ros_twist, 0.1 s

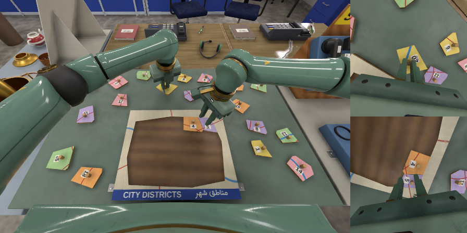R 428 -113 75, -9 18 -98, 87 49 1, 28. L 603 43 71, 17 7 -98, 40 -92 0, 11. Base. Head 0 57. Camera 161 0 500, 54 0 -84, 0 -100 0

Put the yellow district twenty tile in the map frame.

right_twist: {linear: {x: -0.115, y: -0.240, z: -0.005}, angular: {x: 0.19, y: 0.06, z: -1.18}}
right_gripper: {position: 0.028}
left_twist: {linear: {x: -0.229, y: -0.136, z: 0.002}, angular: {x: 0.03, y: -0.01, z: -1.83}}
left_gripper: {position: 0.000}
cmd_vel: {linear: {x: 0.000, y: 0.000}, angular: {z: 0.00}}
head: {pan: 0.00, tilt: 0.00}
